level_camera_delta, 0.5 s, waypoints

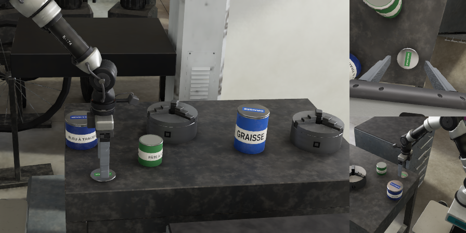R -159 857 1456, 0 100 0, 17 0 -99, 100. Camera 900, 2 43 90, 100 -6 0

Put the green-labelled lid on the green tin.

R500529500
